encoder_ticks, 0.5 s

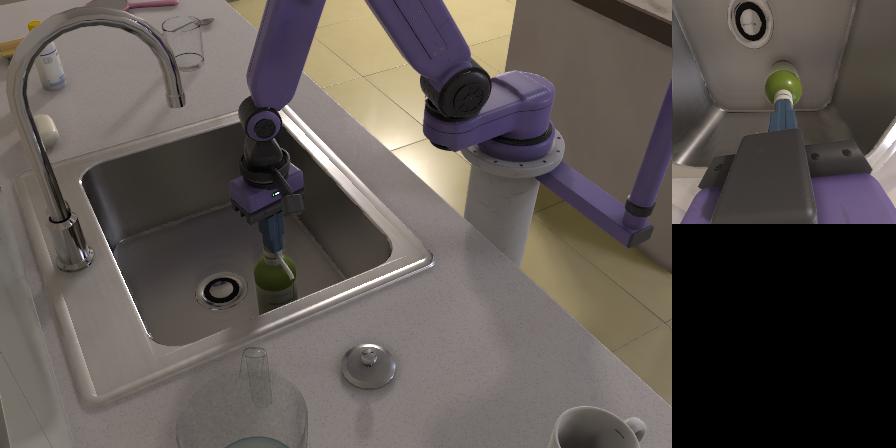R joints -2 12 28 131 0 21 70, 409 -47 168, 0 0 -100, -99 -17 0, 0. Camera 682 657 845, -36 -67 -65, -87 49 -1
2029,2186,2365,3540,2046,2288,2843,0

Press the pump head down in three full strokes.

2030,2186,2324,3538,2049,2332,2840,0
